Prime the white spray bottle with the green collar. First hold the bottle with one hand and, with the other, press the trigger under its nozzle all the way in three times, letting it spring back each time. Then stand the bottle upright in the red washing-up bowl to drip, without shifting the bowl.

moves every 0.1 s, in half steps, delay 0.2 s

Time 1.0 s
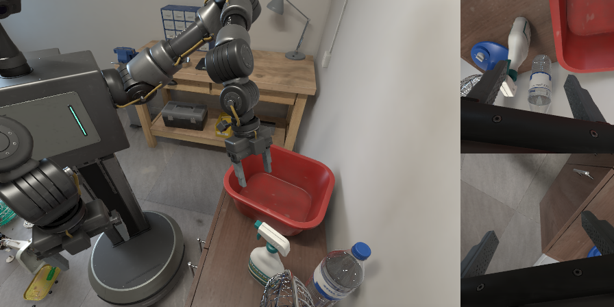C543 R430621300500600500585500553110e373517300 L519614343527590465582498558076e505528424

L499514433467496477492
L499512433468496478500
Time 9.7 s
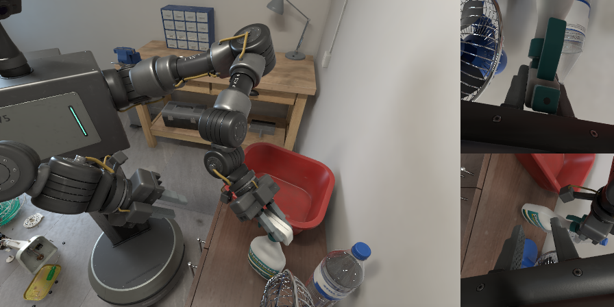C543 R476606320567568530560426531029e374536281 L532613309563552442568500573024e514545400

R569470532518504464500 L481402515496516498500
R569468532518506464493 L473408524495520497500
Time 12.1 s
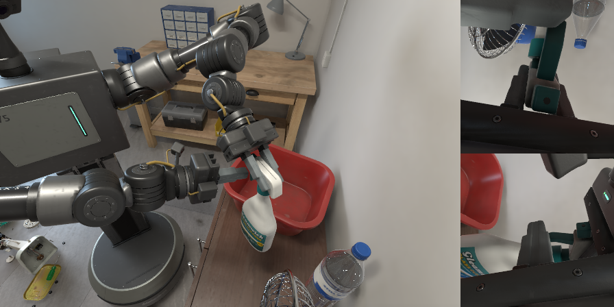C543 R513596336591521536520402508000e393564289 L523586318546550427585500553024e513542426

R513496469
R514496467
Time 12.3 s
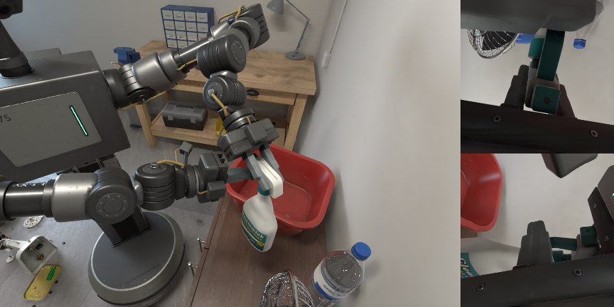C543 R516596335591521536520402508000e394565291 L523586318546550427585500553024e513543426

R515498469
R511498477
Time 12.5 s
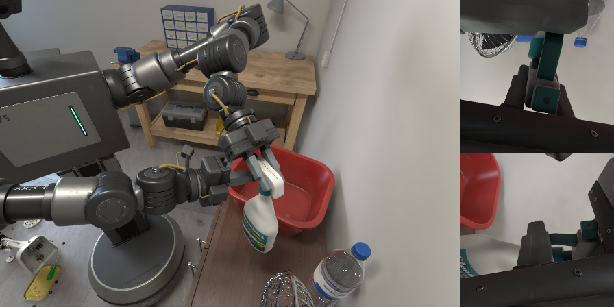C543 R517596333591520537519402508000e394566291 L523585317546549426585501553024e513543426

hold
R503496488
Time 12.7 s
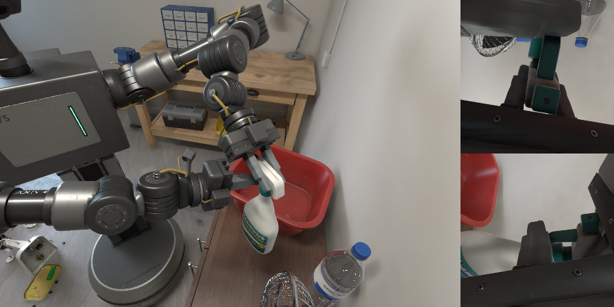C543 R518596332591520537518402508000e395567291 L524585317546549426585501553024e513543426

hold
hold
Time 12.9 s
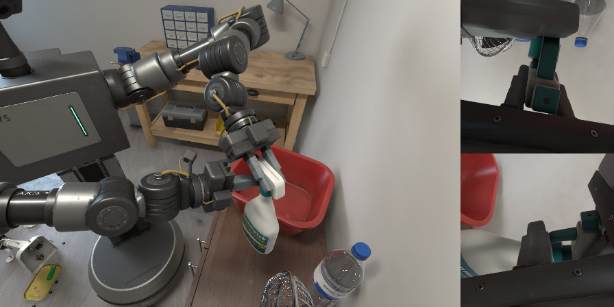C543 R518596331591520537518402508000e395567291 L524585317546549426585501553024e513543426

hold
R492496507
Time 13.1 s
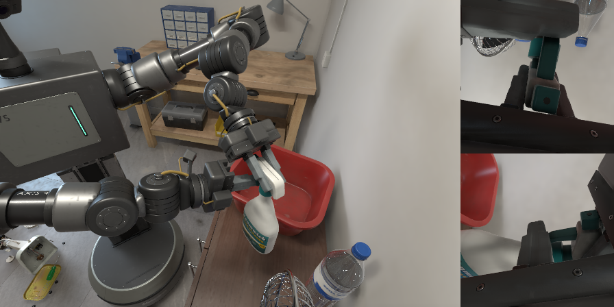C543 R518596331591520537518402508000e395567291 L523585317546549426585501553024e513543427

R481496524
R477496533
R481496524
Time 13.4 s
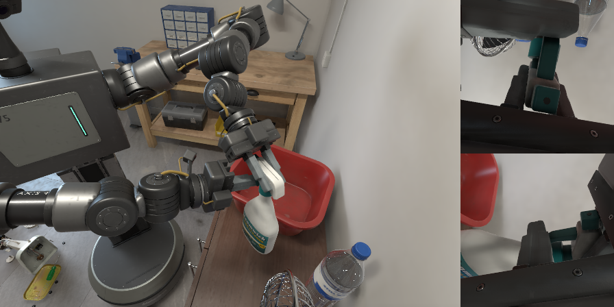C543 R517596333591520537519402507000e394566291 L523585317545549425585501552024e513544427

R489498514
R496498505
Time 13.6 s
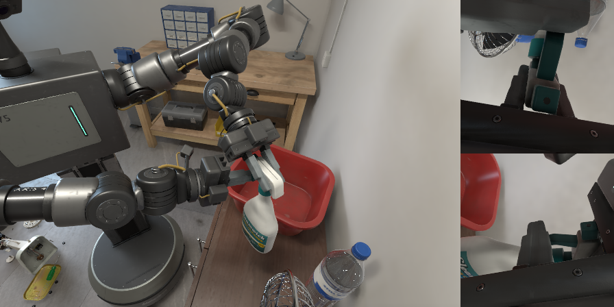C543 R515596336591521536519402507000e394565291 L523586318546550426585500553024e513542426

R508498484
R518498469
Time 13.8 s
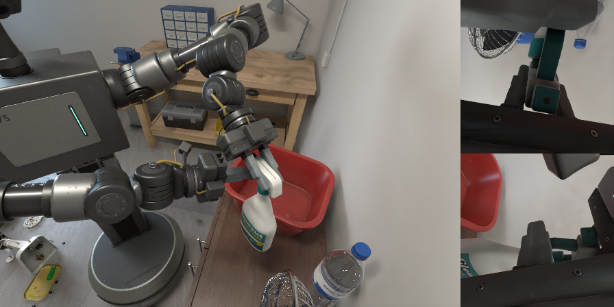C543 R514596337591521536520402507000e394564291 L522585318546550427585500553024e513542426

R520498463
R518498464
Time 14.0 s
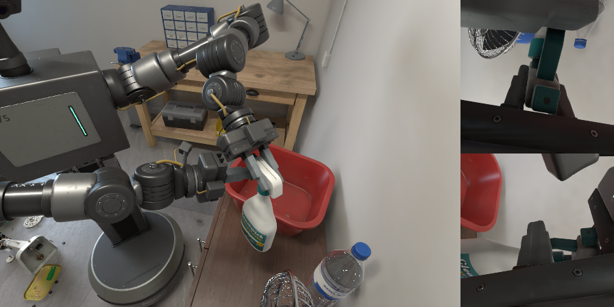C543 R516596335591521536519402508000e394565291 L523586318546550427585500553024e513543426

R510498474 L490498506
R504496487
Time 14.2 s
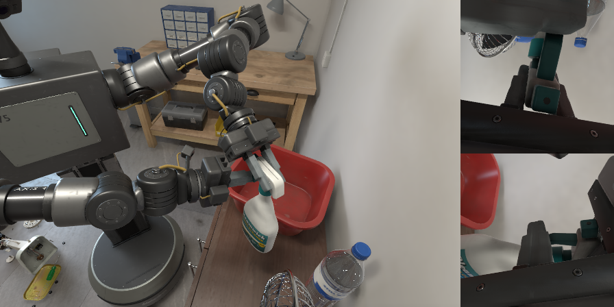C543 R517596333591520537519402508000e395567291 L524585317546549426585501553024e513543426

R492496507
R483496525
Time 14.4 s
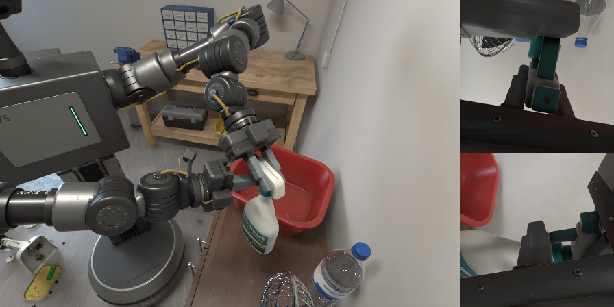C543 R518596331591520537518402508000e395567291 L524585317546549426585501553024e513543426

R480496532
R483496525
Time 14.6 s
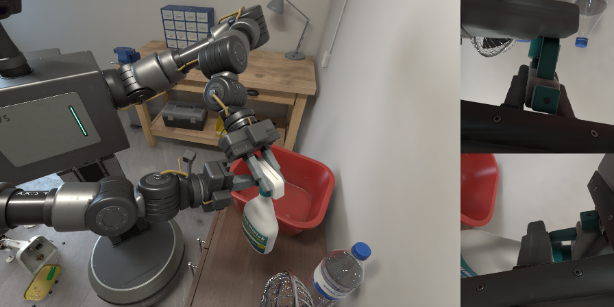C543 R517596333591520537519402507000e394566291 L523585317545549425585501552024e513543427

R489498514
R496500505
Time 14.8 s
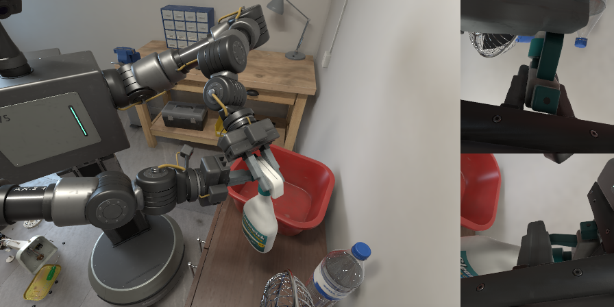C543 R515596336591521536519402507000e394565291 L523586318546550426585500553024e513543426

R508498484
R518498469
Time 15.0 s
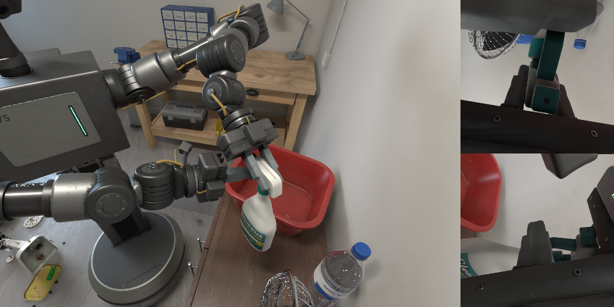C543 R514596337591521536520402507000e394564291 L522586318546550427585500553024e513542426

R520498463
R518498464
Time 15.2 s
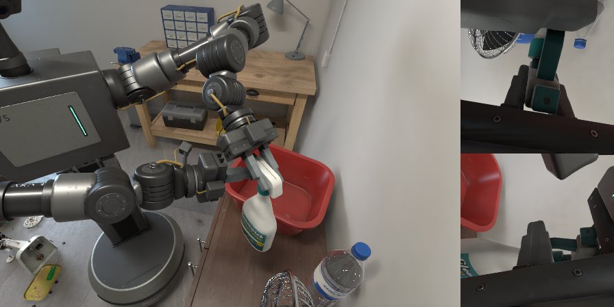C543 R516596335591521536519402508000e394565291 L523586318546550427585500553024e513543426

R510498474
R504496487
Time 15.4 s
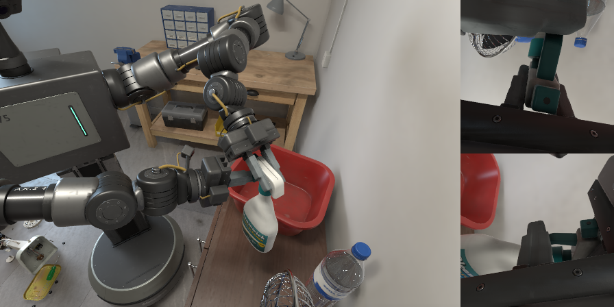C543 R517596333591520537519402508000e395567291 L523585317546549426585501553024e513543426

R492496507
R483496525
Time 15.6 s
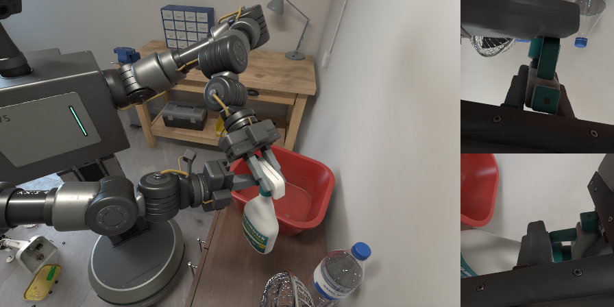C543 R518596331591520537518402508000e395567291 L524585317546549426585501553024e513543426

R480496532
R480496523
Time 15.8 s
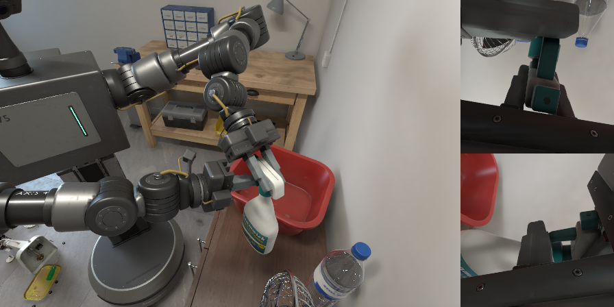C543 R517596333591520537519402507000e394566291 L523585317545549425585501552024e513544427

R464494505
R449488491
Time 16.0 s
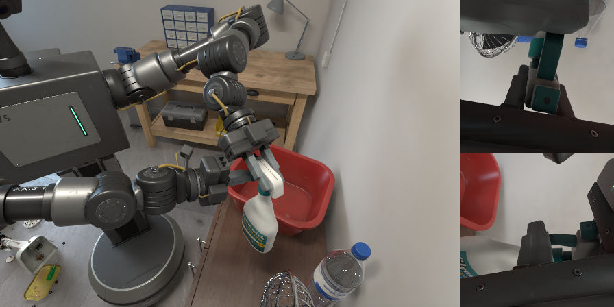C543 R515596336591521536519402507000e394565291 L523586318546550426585500553024e513543426

R441484480e459464460
R444486482
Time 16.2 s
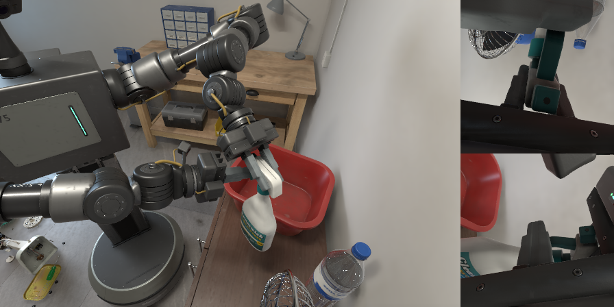C543 R512595336591521536520402507000e391562287 L523586318546550427585500553024e513542426

R463492489
hold
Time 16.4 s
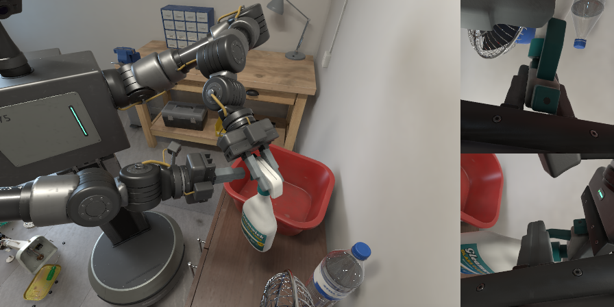C543 R506594334591521536520402507000e387559283 L523586318546550427585500553024e513543426

hold
hold
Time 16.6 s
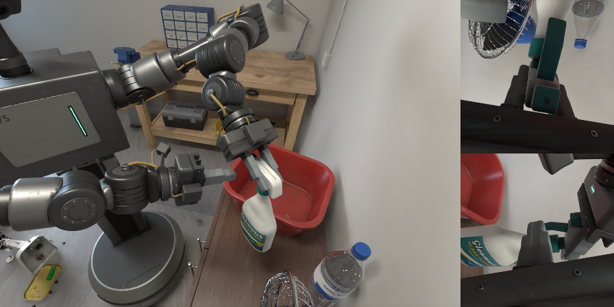C543 R503593332591521536520402507000e385558282 L522586318546550427585500553024e513543426

hold
R492496498500500500510 L505494522
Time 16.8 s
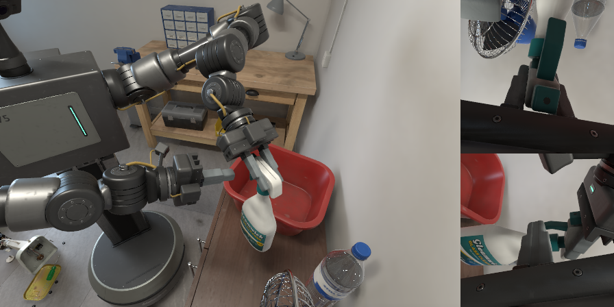C543 R503594333591521536520402507000e385558282 L523586318546550427585500553024e513543426

R488494497500500500509 L517494548
R486494497 L531494578
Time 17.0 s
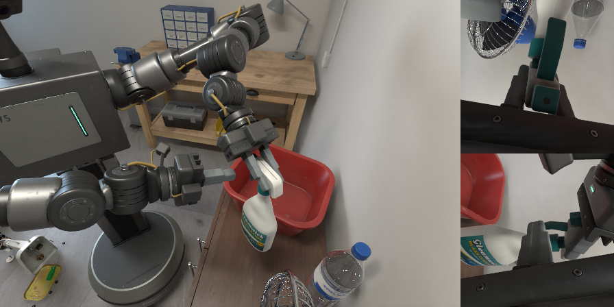C543 R503594333591521536520402507000e385558282 L523586318546550427585500553024e513543428

R484496501498500499514 L541494594
R481494497 L545498604
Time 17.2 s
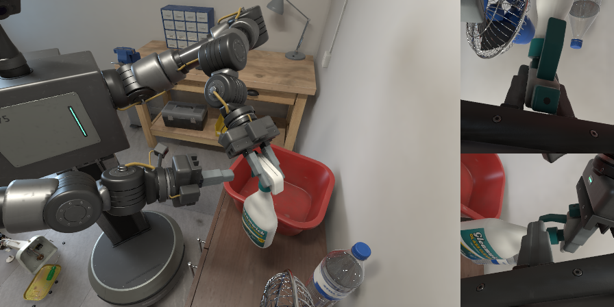C543 R502593332591521536520402507006e384557281 L525586324546550427585500553024e513548436

R477494493500500500514 L545496604
R472492489 L543496599498498499500
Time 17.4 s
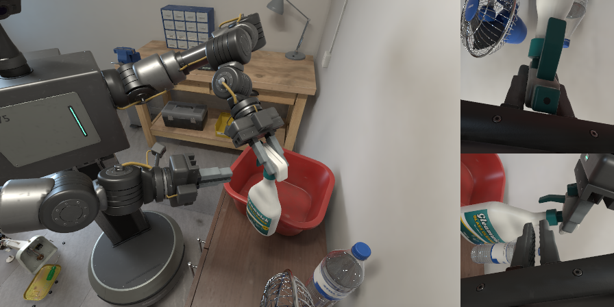C543 R500593332591521536520402508014e383557280 L530585334546551427585500553024e512558446

R468492489500500500509 L544494597
R468490489 L543496599
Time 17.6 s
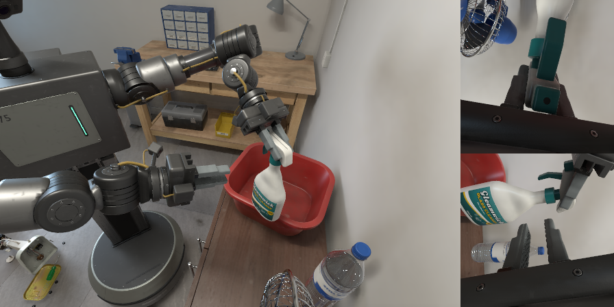C543 R498592331591521536520402508023e381556278 L534586345546551427585500553024e511569454

R468492489500500500509 L544496602e476608544
R468492489 L545508600e470592539
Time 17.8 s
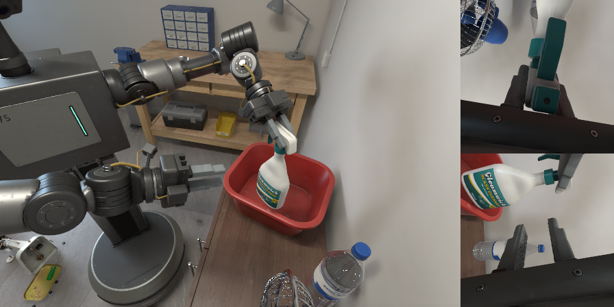C543 R495592330591521535520402508032e379555276 L538586354546551428585499553024e509580459

R468492489500500500507 L543524594e462580546
R468490489 L528552570e456570550
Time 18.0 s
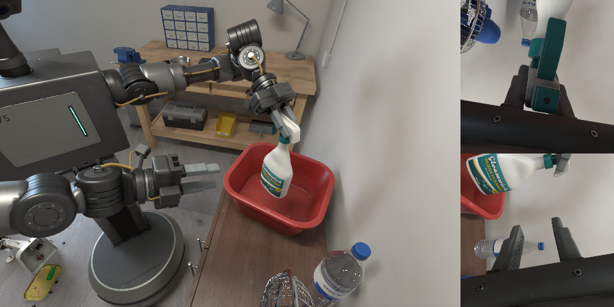C543 R492591328591521535520402508041e376553275 L543586364546551427585500553024e507589463

R469494490500498500506 L516582541e450560553
R474492490 L505600518e449556546
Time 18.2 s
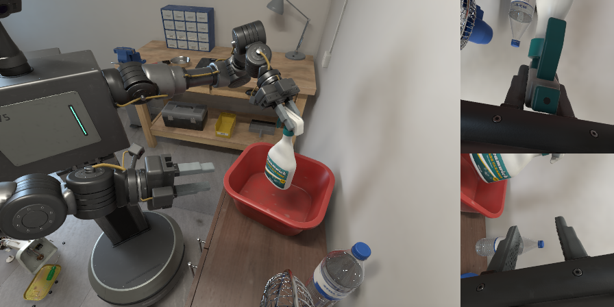C543 R489590327591521535520402508048e374552273 L547589373547550427584499553024e502596467

R478494491500500500504 L499606506e455554534
R479496492 L495608502e461554521
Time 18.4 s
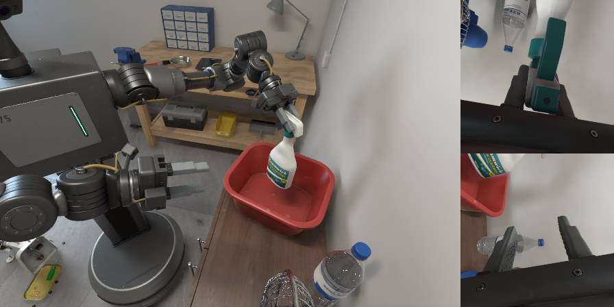C543 R487589326591521536520402508054e372552271 L549599376547549427584499554024e496603472

R483496494 L495602502e463552516
R486496497 L495584502e471540510
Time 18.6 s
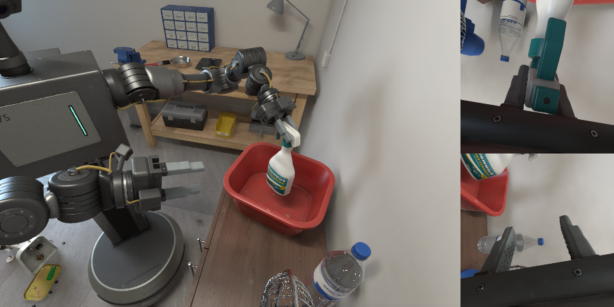C543 R485589325591521535520402508058e370551271 L549610377547549427584499554024e492609474

R488496497 L496562503
L496538500
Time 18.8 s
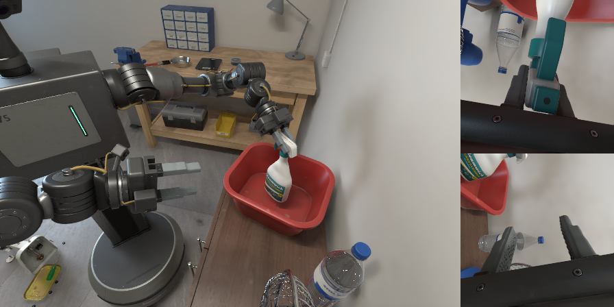C543 R483589325591521535520402508058e369551270 L549620377547549427584499554024e488614476

R496498500500500500503 L496522500
R497500501 L496508500
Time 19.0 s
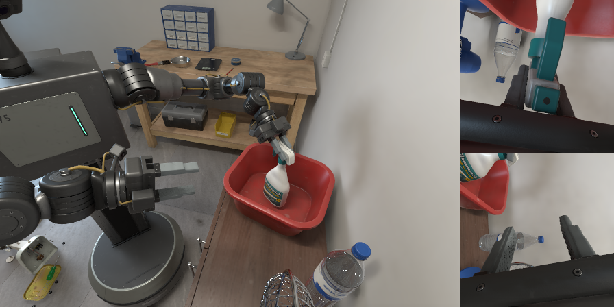C543 R483589325591521535520402508058e368550270 L549626377547550427584500554024e487617476

hold
hold
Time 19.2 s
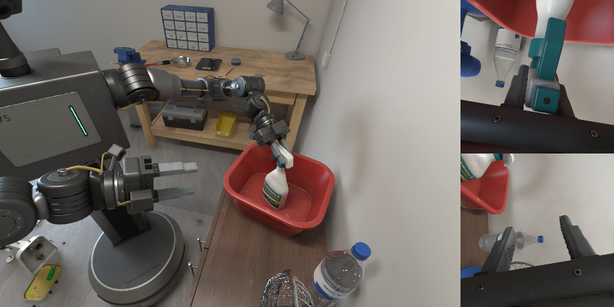C543 R483589325591522535520402508060e368550270 L549629377547550427584500554024e486618476

hold
hold
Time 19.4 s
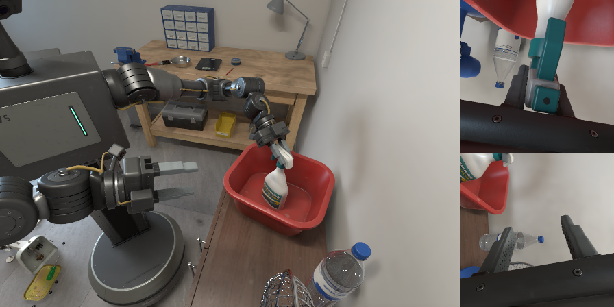C543 R483589325591522535520402508061e368550270 L549629377547550427584500554024e486618476

hold
hold
R496498498
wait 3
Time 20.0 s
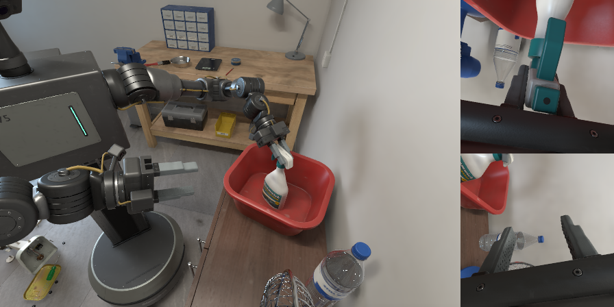C543 R483589324591522535520402508061e368550270 L549629377547550427584500554024e486618476

L498500499500500500528
hold
hold
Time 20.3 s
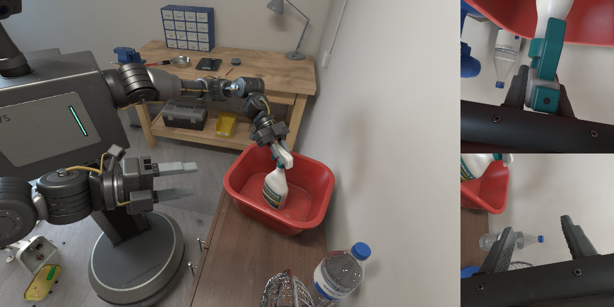C543 R482589324591522535520402508061e368550270 L549629377547550427584500554024e486618476

hold
hold
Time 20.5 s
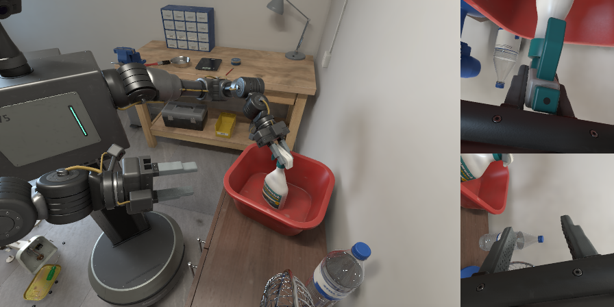C543 R482588325591521535520402508061e368550270 L549629377547550427584500554035e486618476

hold
L498498504500500500505
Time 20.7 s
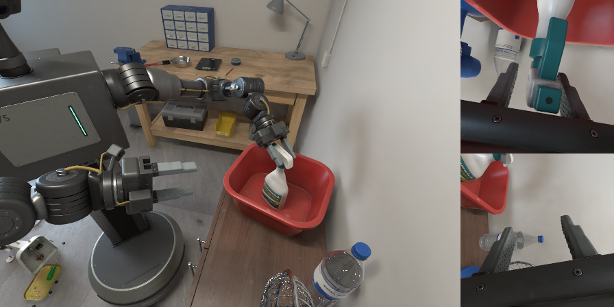C543 R482588324591521535520402508061e368550270 L549629377547550427584500554052e486618476

L489488517
L479478534500500500510
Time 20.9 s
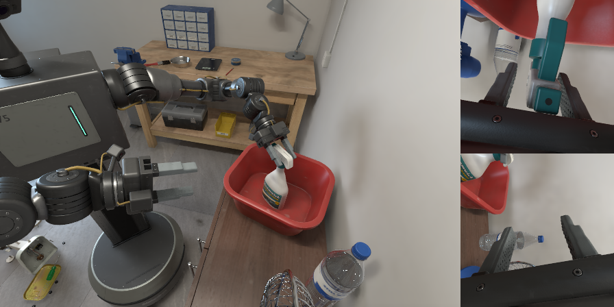C543 R482588324591521535520402508061e368550270 L549629377547550427584500554057e486618476

L465464554
L455452569500500500509
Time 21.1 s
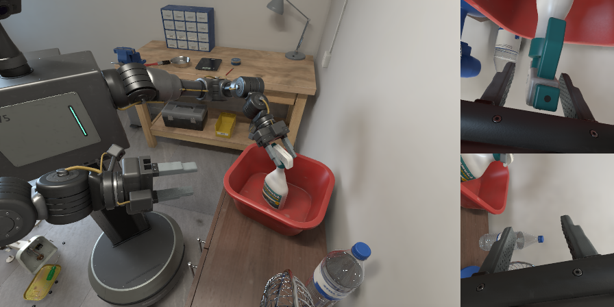C543 R482589324591521535520402508061e368550270 L547627379547550427584500554063e484618477

L452446575
L453450573502500501504
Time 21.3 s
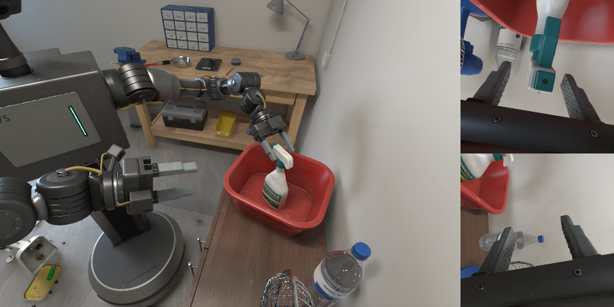C543 R482589324591521535520402508061e368550270 L544624385547550427584500554073e480618481

L462460559
L473470542
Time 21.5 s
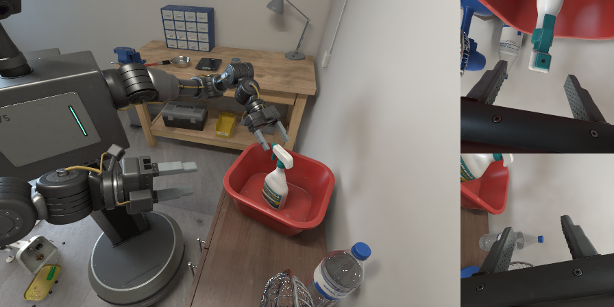C543 R482588325591521535520402508061e368550270 L539618392547549427584500554080e476618484

L485484522
hold
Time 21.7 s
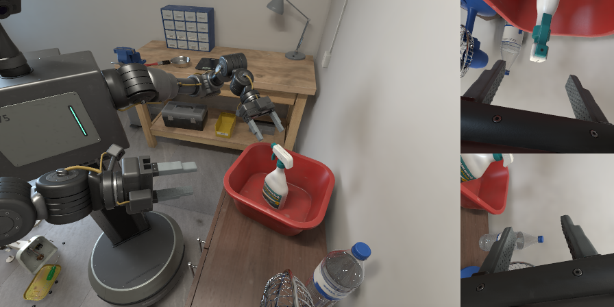C543 R482588325591521535520402508061e368550270 L535614398547550427584499554080e474617486

hold
hold
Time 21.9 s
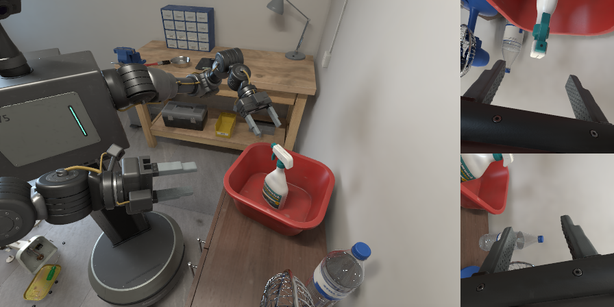C543 R482588324591521535520402508061e368550270 L534613400547550427584500554080e473617487

hold
hold
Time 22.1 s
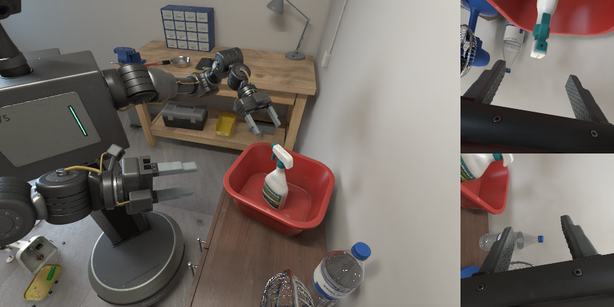C543 R482588324591521535520402508061e368550270 L534613400547550427584500554080e473617487

L500500500
hold
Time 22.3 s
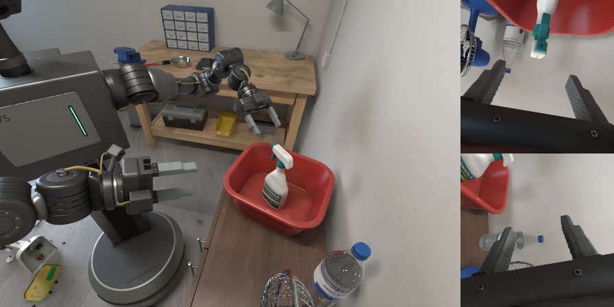C543 R482588324591521535520402508061e368550270 L534613400547550427584500554080e473617487

R500500500
hold
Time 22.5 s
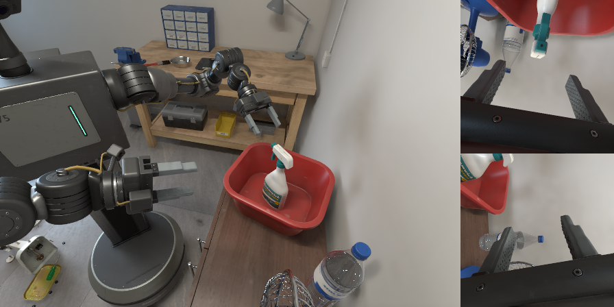C543 R482588324591521535520402508061e368550270 L534613400547550427584500554080e473617486

hold
hold
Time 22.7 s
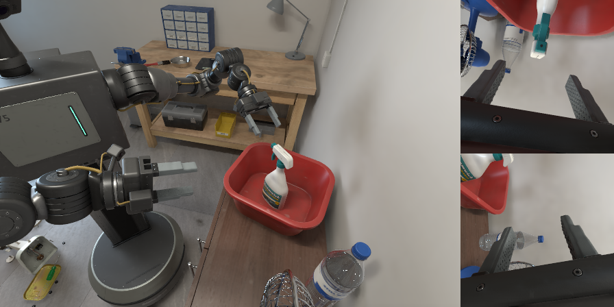C543 R482588324591521535520402508061e368550270 L534613400547550427584500554080e473617486

hold
